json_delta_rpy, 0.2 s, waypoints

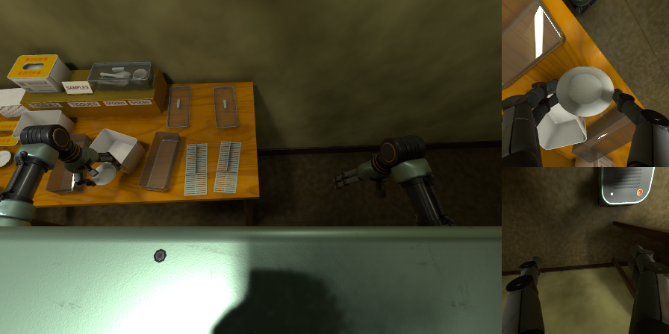R 364 -361 146, 0 1 -100, 0 100 1, 126, tips 0 -75 146, 12 74 147, -12 74 147. L 407 515 133, 1 0 -100, -74 67 0, 74, tips 0 47 145, 12 -44 146, -12 -44 147. Base. Head 0 65. Camera 112 -3 834, 42 0 -91, 0 -100 0

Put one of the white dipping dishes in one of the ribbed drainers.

{"right": {"position": {"x": 0.2, "y": 2.4, "z": 0.8}, "rotation": {"roll": -0.2, "pitch": 0.0, "yaw": 0.0}, "index": {"index_x": 0.0, "index_y": -0.1, "index_z": 0.0}, "middle": {"middle_x": 0.0, "middle_y": -0.1, "middle_z": 0.0}}, "left": {"position": {"x": 0.2, "y": -12.0, "z": -3.0}, "rotation": {"roll": -0.1, "pitch": 0.1, "yaw": -1.0}, "grip": 0.57, "thumb": {"thumb_x": 0.0, "thumb_y": -0.9, "thumb_z": 0.1}, "index": {"index_x": 0.0, "index_y": 1.9, "index_z": 0.0}, "middle": {"middle_x": 0.0, "middle_y": 0.8, "middle_z": 0.0}}, "base": {"forward": 0.0, "left": 0.3, "turn_left": 0.0}}
